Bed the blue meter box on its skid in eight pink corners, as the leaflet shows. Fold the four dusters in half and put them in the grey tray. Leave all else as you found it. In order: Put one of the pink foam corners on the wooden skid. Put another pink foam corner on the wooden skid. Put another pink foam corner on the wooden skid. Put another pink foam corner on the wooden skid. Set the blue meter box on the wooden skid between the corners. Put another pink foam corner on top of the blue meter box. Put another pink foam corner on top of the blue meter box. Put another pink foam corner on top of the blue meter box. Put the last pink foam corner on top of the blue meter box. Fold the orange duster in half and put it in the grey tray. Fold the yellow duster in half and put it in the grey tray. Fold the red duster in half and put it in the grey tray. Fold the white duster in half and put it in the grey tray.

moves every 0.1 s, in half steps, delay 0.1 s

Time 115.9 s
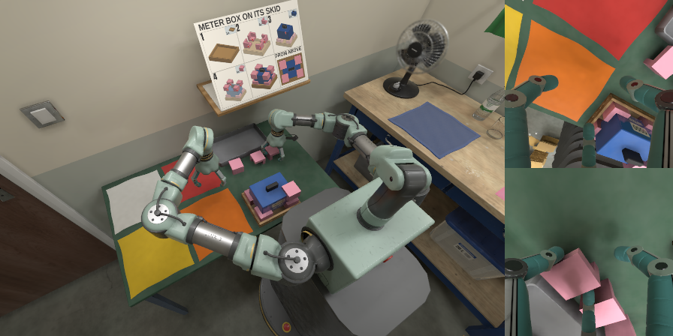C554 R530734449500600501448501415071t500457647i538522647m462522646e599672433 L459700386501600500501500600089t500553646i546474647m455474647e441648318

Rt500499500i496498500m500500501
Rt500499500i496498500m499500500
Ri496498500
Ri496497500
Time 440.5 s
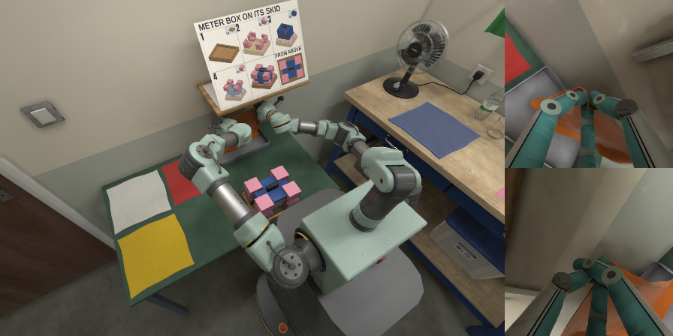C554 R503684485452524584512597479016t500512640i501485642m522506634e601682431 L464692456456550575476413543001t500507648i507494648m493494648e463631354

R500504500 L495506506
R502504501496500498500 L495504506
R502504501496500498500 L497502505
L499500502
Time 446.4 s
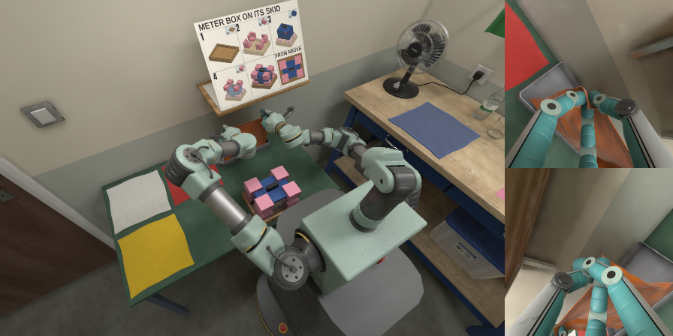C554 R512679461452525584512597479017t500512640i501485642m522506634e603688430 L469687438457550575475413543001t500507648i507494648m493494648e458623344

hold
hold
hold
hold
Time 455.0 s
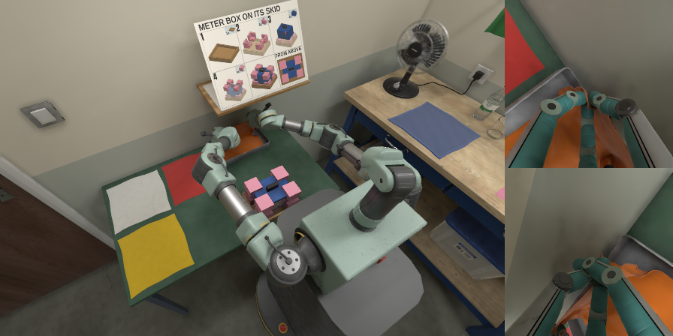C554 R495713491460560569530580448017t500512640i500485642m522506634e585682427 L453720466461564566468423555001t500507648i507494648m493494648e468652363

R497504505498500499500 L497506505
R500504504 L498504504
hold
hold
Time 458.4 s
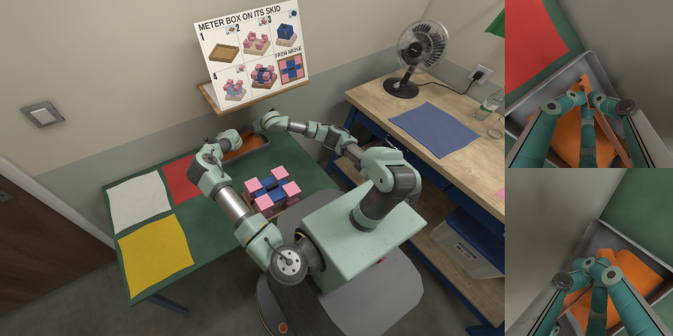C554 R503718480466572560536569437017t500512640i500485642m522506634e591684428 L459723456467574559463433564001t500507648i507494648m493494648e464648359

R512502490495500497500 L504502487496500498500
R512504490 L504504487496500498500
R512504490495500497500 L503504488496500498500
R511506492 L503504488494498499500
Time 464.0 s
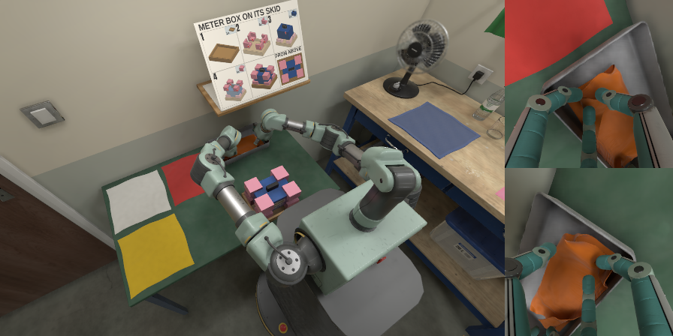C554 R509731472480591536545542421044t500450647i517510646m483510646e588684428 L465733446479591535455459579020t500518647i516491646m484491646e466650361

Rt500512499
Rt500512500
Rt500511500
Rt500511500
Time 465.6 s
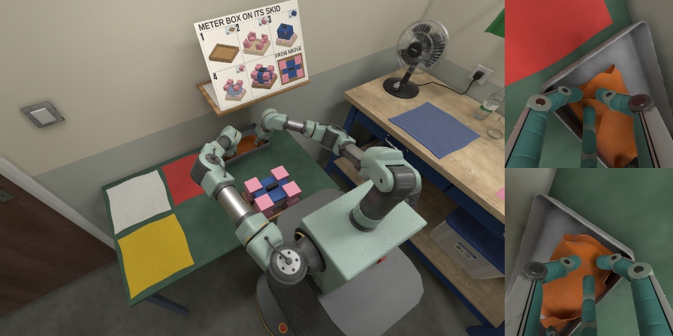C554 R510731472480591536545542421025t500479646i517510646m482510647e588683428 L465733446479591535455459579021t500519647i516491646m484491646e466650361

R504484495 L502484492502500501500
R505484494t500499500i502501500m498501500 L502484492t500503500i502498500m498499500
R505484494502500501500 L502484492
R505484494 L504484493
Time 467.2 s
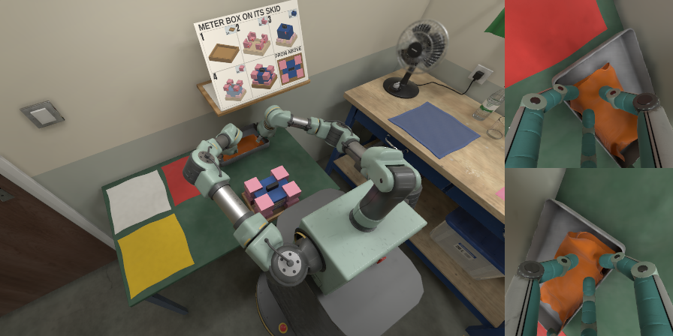C554 R512723469478590538545544422032t500476646i521512646m479512647e593681430 L466724442478590538455456578032t500524647i521488646m479488646e462642357

R507486495502500501500 L503486490502500501500
R507486495 L503486490
R505486494 L503486490
R508486493t500499500i502501500m498501500 L503486490t500502500i501499500m499499500
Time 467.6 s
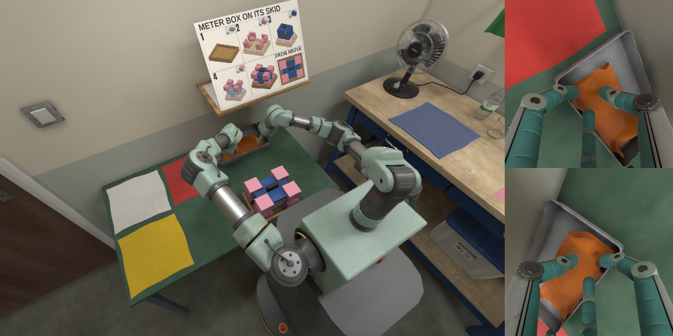C554 R513721468478589539545545422032t500476646i521512646m479512647e595680431 L466722441478589539456455578032t500524647i521488646m479488646e461640356

R506486492 L501486489502500501500
R508486493502498501500 L501486489
R508488493 L502486487
R509488491 L502486487
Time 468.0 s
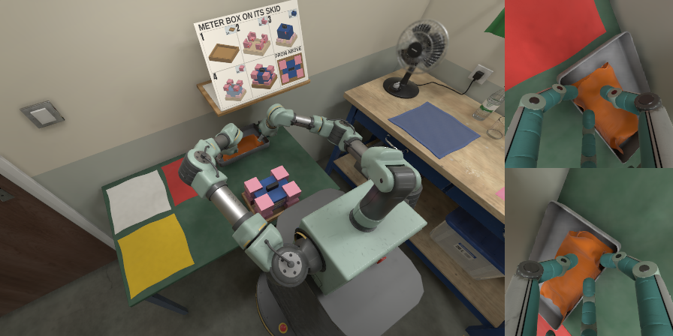C554 R514719467477589539545545423035t500475646i522513646m478513647e596679431 L466720440477589540456454577035t500526647i522487647m478487646e460638354

R509488491 L502486487
R508488493 L501486489502500501500
R508488493502500501500 L503488490
R508488493 L503488488
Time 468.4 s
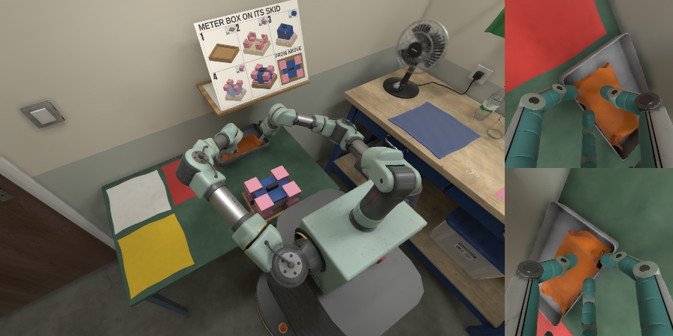C554 R516717466477589540545546423035t500475646i522513646m478513647e598679432 L466718438477589540456454577035t500526647i522487647m478487646e459636352

R508486493 L502488487
R508486493 L502486487502500501500
R507488490t500498500i501500500m499500500 L501486489t500501500i502499500m499500500
R508488493502500501500 L501486489
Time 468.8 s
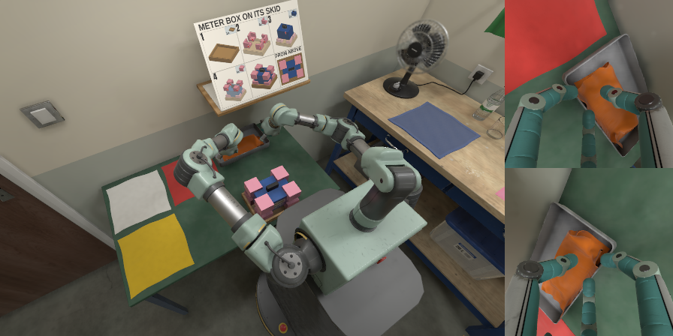C554 R517715466477589540545546423035t500475646i522513646m478513647e599678432 L466716436477588541456453577035t500526647i522487647m478487646e458635351

R508488493 L501488489
R508486493 L503488488
R508486493 L502488487502500501500
R508486493502500501500 L502486487e503490499
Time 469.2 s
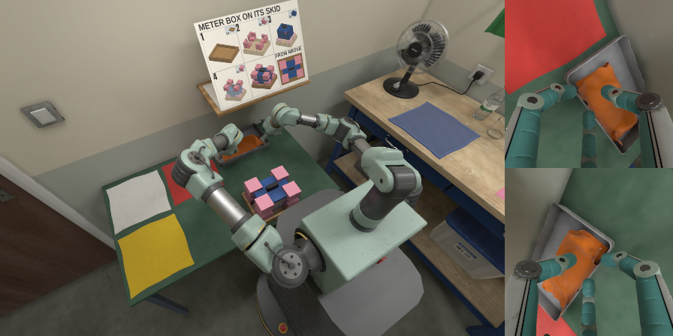C554 R518714465476588541544547424038t500473646i523513647m477513647e601677433 L466714435477588541456453576037t500527647i523486647m477487646e458633349

R508488493 L502488487
R507488490 L503486490
R509488491 L503488488
R508488493t500499500m499501500 L501486489501500503500t500501500m499499500
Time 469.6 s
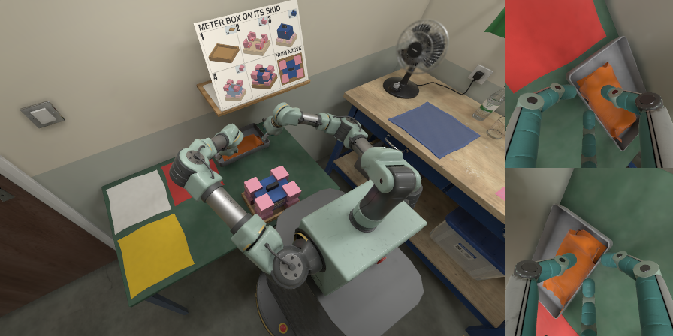C554 R519712463476588541544548424038t500473646i523513647m477513647e602676433 L467712433476588542456452576037t500527647i523486647m477487646e458631348

R508488493502500501500 L501486489
R508488493 L501486489
R509488491 L502488487
R508488493 L502488487502500501500
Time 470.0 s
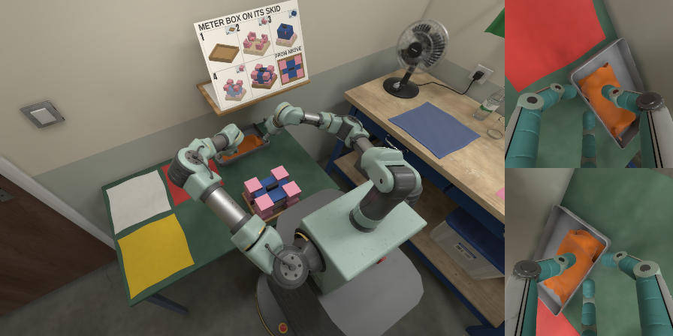C554 R521710463476587542544549425039t500472646i523513647m476514647e604675433 L467710432475587542457451576039t500528647i523486647m477486646e457629347

R506488492 L502488487
R508486493502500501500i501501500 L501488489i501500500m499500500
R508486493 L501486489
R508486493 L501486489
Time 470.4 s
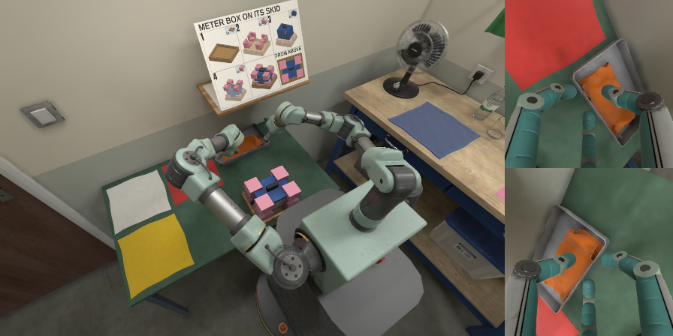C554 R522709462475587542544549425039t500472646i524514647m476514647e605674434 L467709430475587543457451576039t500528647i524486647m476486647e456627345

R508488493 L503486488502500501500
R505490494 L503490490
hold
R502496496
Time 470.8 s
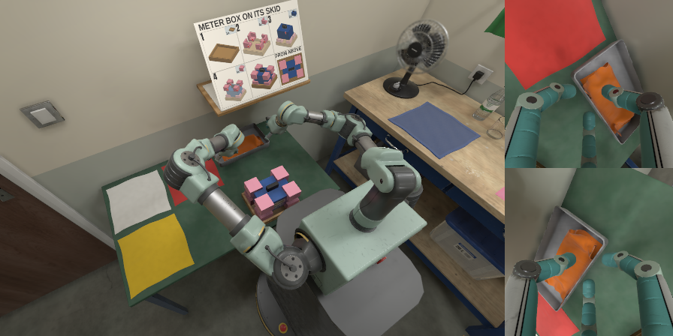C554 R523707461475587543544549425040t500472646i524514647m476514647e606673434 L467707428475587543457450575040t500528647i524486647m476486647e456626344

hold
hold
R510490498t500499500i501500500m499500500 L499492493t500501500i501499500m499499500
R519484498t500497500i503501500m497501500 L498484486t500503500i502498500m498498500
R531472500498502499500 L494472477498500499500t500503500
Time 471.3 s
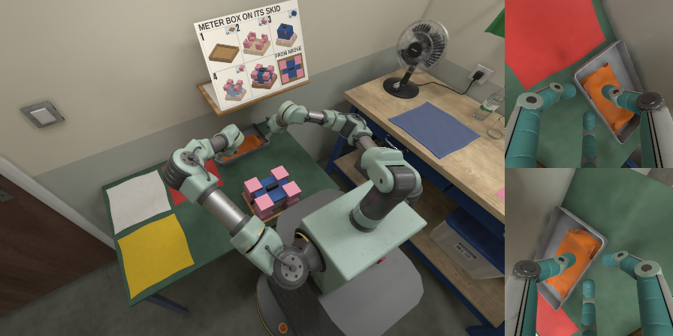C554 R524706461475587543544549425042t500471646i525514647m475514647e607672434 L466706428475587543457450575042t500529647i525485647m475485647e455626343

R543464499496502498500t500496500i503502500m497502500 L491464469t500504500i503498500m497498500
R555454500495502497500t500496500i503502500m497502500 L487454463499500497500t500504500i503498500m497498500
R563450499495500497500t500496500i503502500m497502500 L485450457499500497500i503498500m497498500
R564448502495500497500t500497500i503502500m497502500 L484450456497498496500t500504500i504498500m496498500
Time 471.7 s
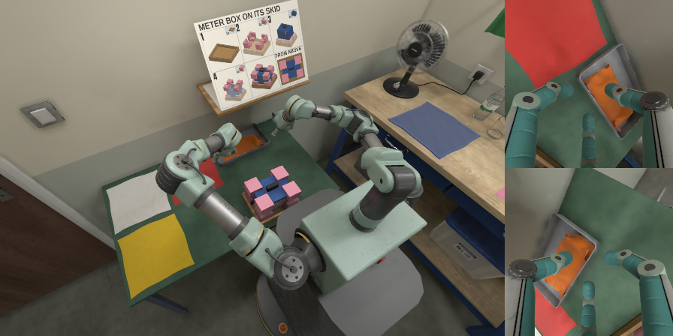C554 R533699461477588541544547423050t500466646i529516647m471516647e614667436 L464699422476587543457451576050t500533647i528483647m472483647e453621336

R559452502495500497500t500497500i503502500m497502500 L484452459
R548458501495500497500t500497500i503502500m497502500 L487460467t500503500i503499500m497499500
R540466500 L489466472498500499500t500503500i503499500m498499500
R530474499496500498500 L493474479t500502500i502499500
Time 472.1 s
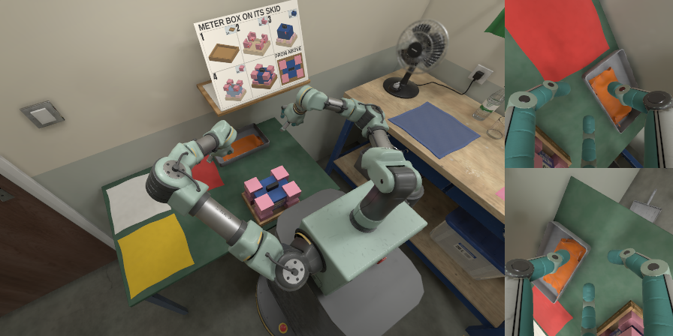C554 R543692462478590538545544422058t500463646i532518647m468518647e622661436 L462692415477588541456452576058t500537647i532482647m468482647e451617329

R522480500 L494480484
L498488490
R507494499
hold
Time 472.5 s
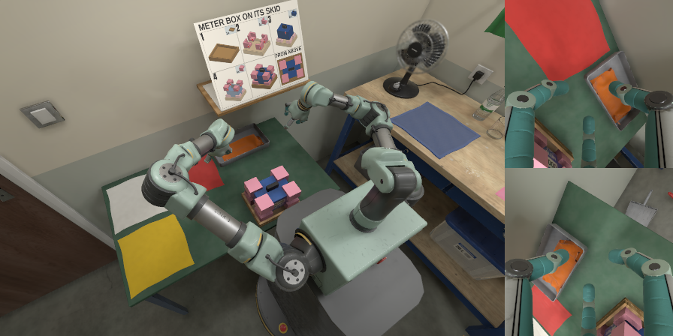C554 R545690462478590537545543421059t500462647i532519647m468519647e624659436 L461689414477588541455453576060t500538647i533481647m468481647e450616326

hold
hold
hold
B498503500
B496509500
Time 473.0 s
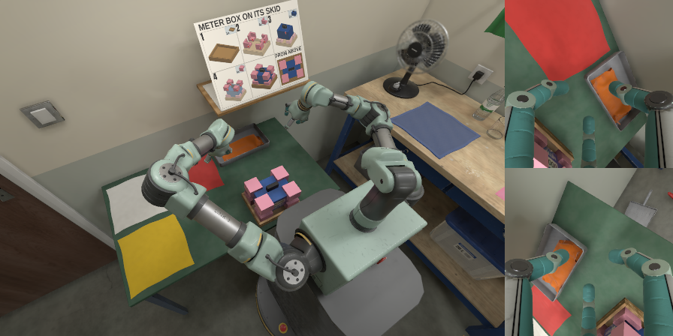C554 R545690462478590537545543421059t500462646i532519647m468519647e624659436 L461690414477588541455453576060t500538647i533481647m468481647e450616326

B492516500
L495498491500500500500 B489523500
L495498491 B485530500
B483536500
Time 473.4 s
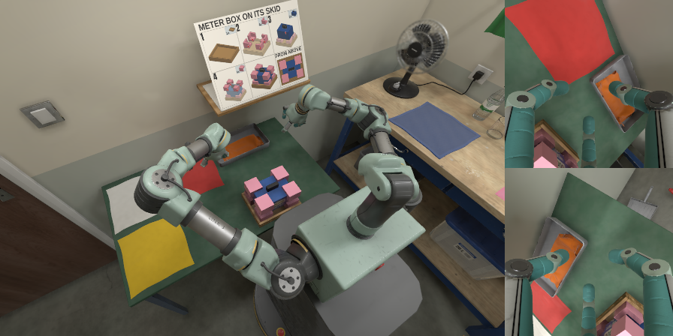C554 R540690454478590537545543421059t500462646i532519647m468519647e619659427 L455690405476588540456453576060t500538647i533481647m468481647e444616318

B480541500
B477546500
B475551499
B473555499
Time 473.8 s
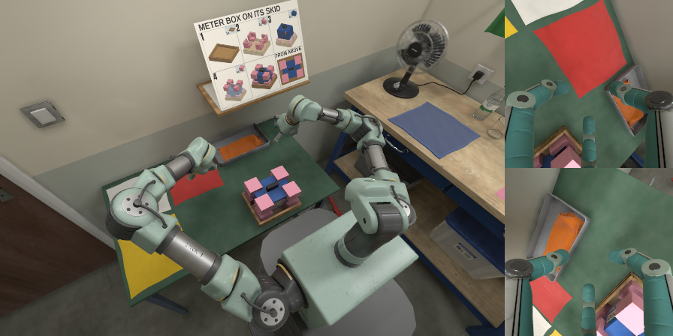C554 R529690436478590537545543421059t500462646i532519647m468519647e607659410 L444690388476588540456453576060t500538647i533481647m468481647e433616301

B471558500
B469562500
B468565500
B468566499
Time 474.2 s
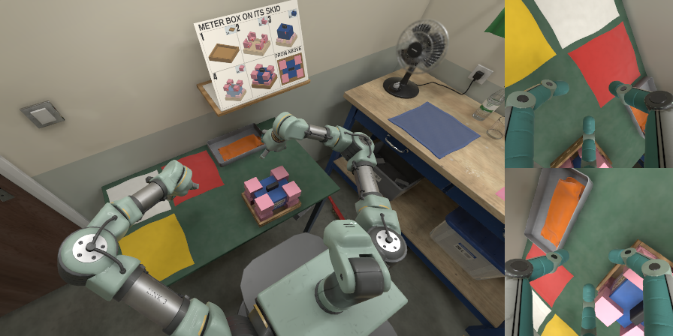C554 R513690412478590537544543421059t500462646i532519647m468519647e592659386 L428689364477588541456453576060t500538647i533481647m468481647e417616277

B467567500
B467567500
B467567500
B468566499
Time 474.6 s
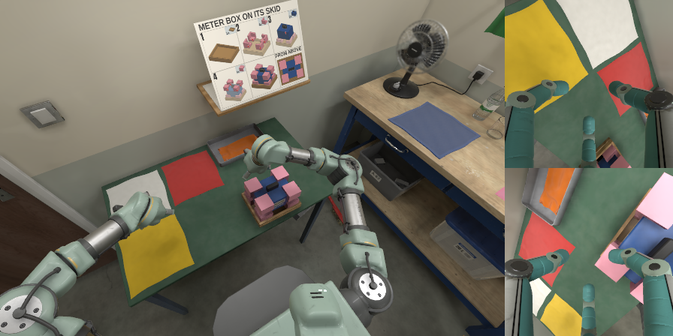C554 R495690386479590537544543421059t500462646i532519647m468519647e574659360 L410690338477588541456453576060t500538647i533481647m468481647e400616251

B468564499
B469562500
B471559500
B473555500
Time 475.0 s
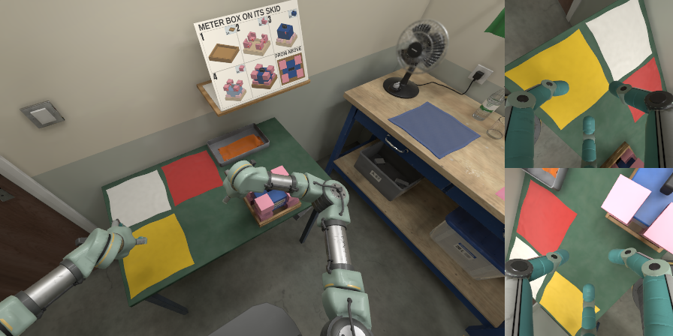C554 R479690362479590537544543421059t500462646i532519647m468519647e558659335 L394689314477588541456453576060t500538647i533481647m468481647e384616227

B475550499
B478546500
R504498500 B480541500
B483535500
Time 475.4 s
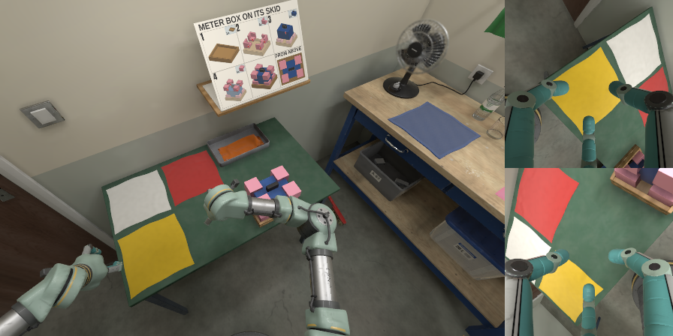C554 R467690343479590537544543421059t500462647i532519647m468519647e546659317 L382690296477588541456453576060t500538647i533481647m468481647e371616209

B486529499
B489523500
B492516500
B495509500
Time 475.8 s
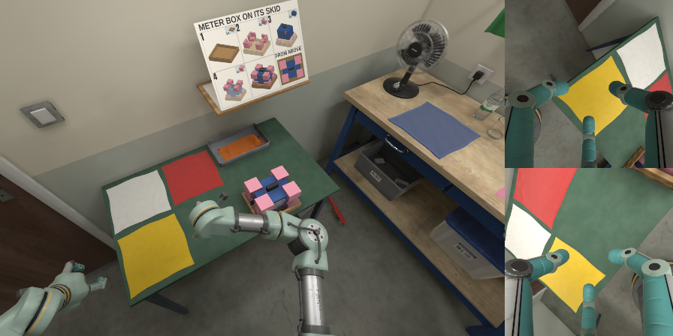C554 R460689334479590537544543421059t500462646i532519647m468519647e540659308 L375690286477588541456453576060t500538647i533481647m468481647e365616200

hold
hold
hold
hold
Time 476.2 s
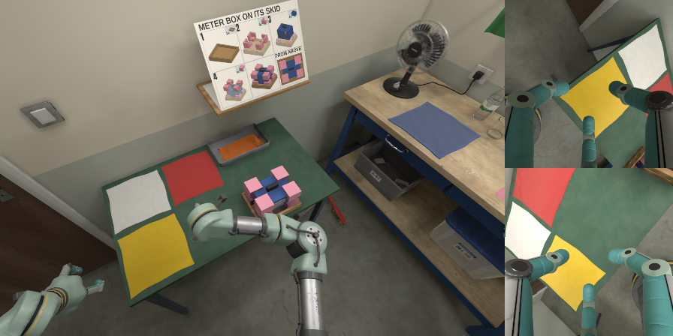C554 R461690334479590537544543421059t500462646i532519647m468519647e539659307 L376690286477588541456453577060t500538647i533481647m468481647e365616199

hold
hold
hold
hold
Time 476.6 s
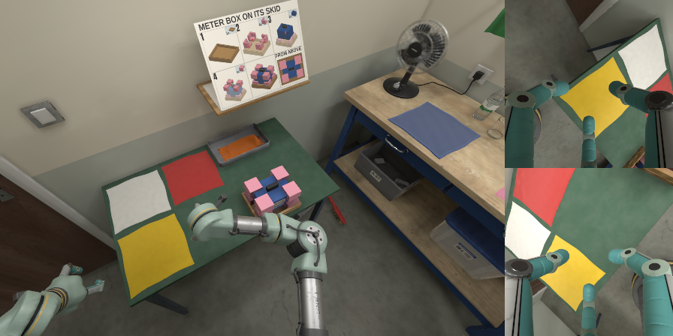C554 R460690333479590537544543421059t500462646i532519647m468519647e539659307 L375689286477588541456453577060t500538647i533481647m468481647e365616199

hold
hold
L504500497500502500500
L510504498499506497500
L518508500500512496500
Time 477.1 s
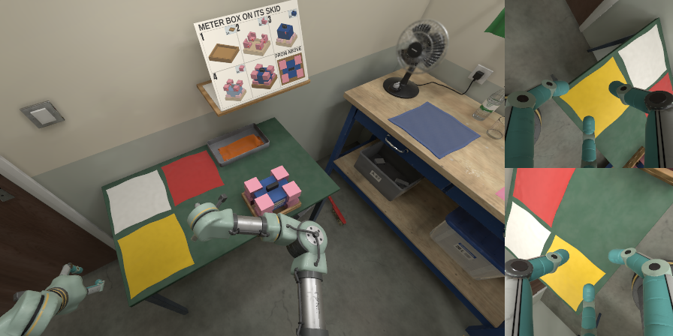C554 R460690334479590537544543421059t500462647i532519647m468519647e539659307 L376690286477588541456453577060t500538647i533481647m468481647e364616199

L527514504499518493500
L537518507500524491500e496518509
L546522507501530489500e495520511
L555524507502534487500e493524510
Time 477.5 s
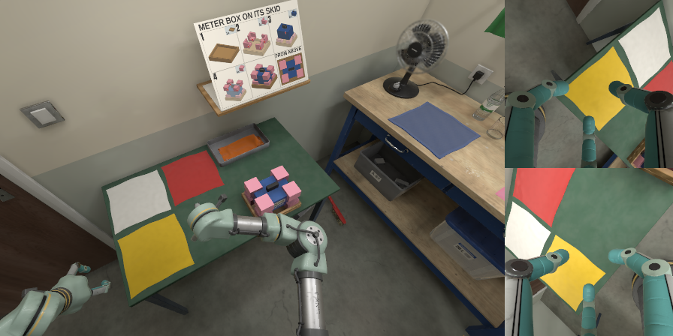C554 R460690333479590537544543421059t500462646i532519647m468519647e539659307 L381693287486589543464455582060t500538647i533481647m468481647e363619200

L564526507505538485500e490530511
L569526509508542484500e488536510
L578524509511548481500e488540512
L584520510515550478500e486544511
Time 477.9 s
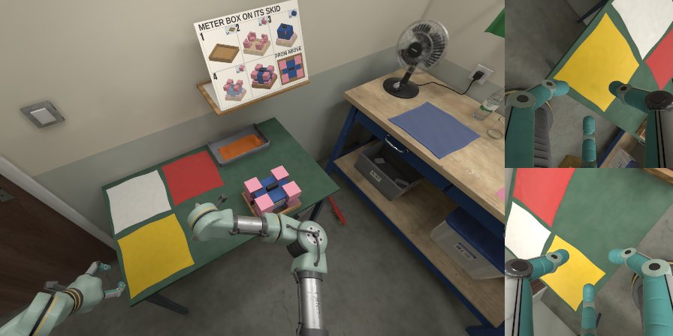C554 R460690333479590537544543421059t500462646i532519647m468519647e539659307 L393698289505589546481455587060t500538647i533481647m468481647e362624201

L589514510520550477500e486548511
L590508511527550477500e485552508
L590500511534550476500e484556506
L587492514540546477500e484560506
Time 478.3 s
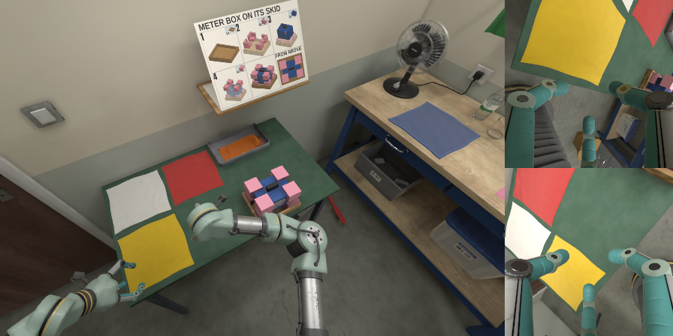C554 R460690333479590537544543421059t500462646i532519647m468519647e539659307 L410701292532580551502445584060t500538647i533481647m468481647e359632202

L580482514547540476500e485562504
L574474518552534476500e484566501
L562464519557526479500e487566500
L548456526561516481500e488570501
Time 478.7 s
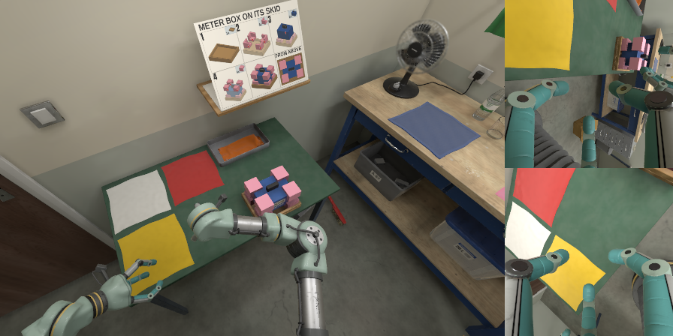C554 R460690333479590537544543421059t500462646i532519647m468519647e539659307 L425697295556557560511423563060t500538647i533481647m468481647e357641203

L532450529564504482500
L516444535562492483500e491574500
L498440541558480486500e495570502
L479440548551468487500e500566509
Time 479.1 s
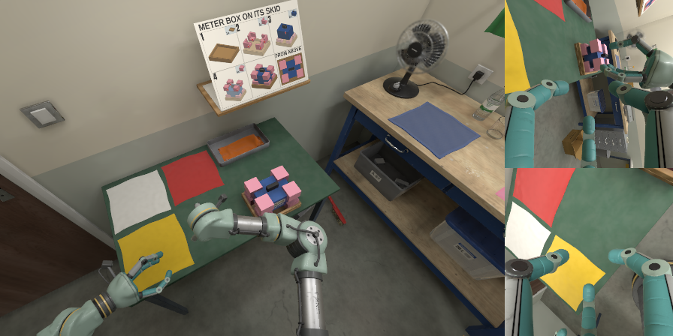C554 R460690334479590537544543421059t500462646i532519647m468519647e539659307 L430687302562525575503404529060t500538647i533481647m468481647e355652203

L463444553541460489500e505554513
L453450555530454488500e509548518
L447460554520452487500e513534524
L445468553510450485500e518528531
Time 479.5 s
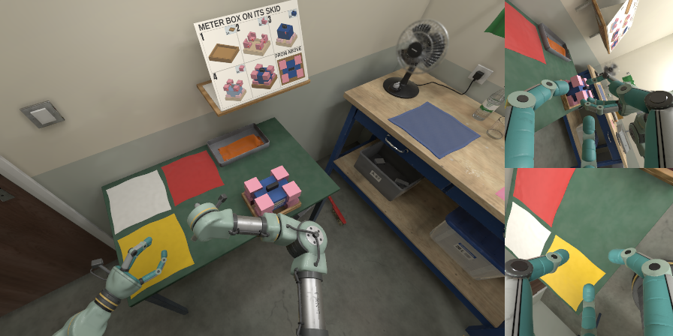C554 R460690333479590537544543421059t500462646i532519647m468519647e539659307 L422677312542501591492400505060t500538647i533481647m468481647e356660205

L445478549501450485500e521522535
L449486546492452485500e524514538
L452500539485454486500e525512539
L458510531480458486500e527510540
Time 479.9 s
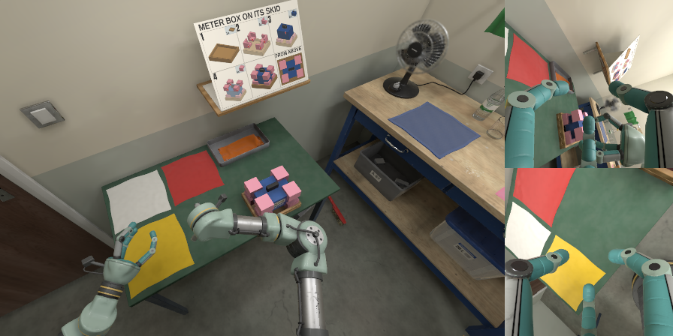C554 R460690334479590537544543421059t500462646i532519647m468519647e539659307 L412674322513499599482402501060t500538647i533481647m468481647e360662211

L464520523475460488500e524504536
L469530514471462490500e526502537
L475538506466466492500e530504539
L479544498462468495500e526508533
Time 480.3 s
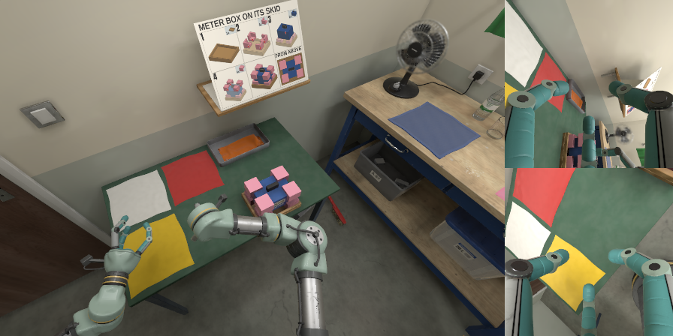C554 R460690334479590537544543421059t500462646i532519647m468519647e539659307 L404679326488514598474404511060t500538647i533481647m468481647e364663217

L482548491459472498500e525510530
L486550484456476499500e523508527
L484550479456480499500e520504523
L483550472454482498500e517504520
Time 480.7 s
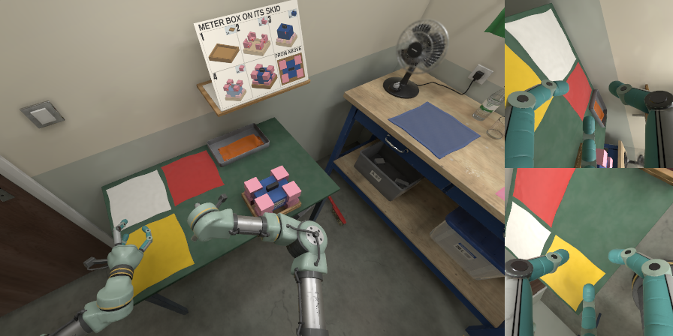C554 R460690334479590537544543421059t500462646i532519647m468519647e539659307 L400688325473539588469410530060t500538647i533481647m468481647e368664222

L480548468455484496500e516510517
L480546464453488495500e514512513
L479542461456490494500e511514510
L479538461457494492500e506512505
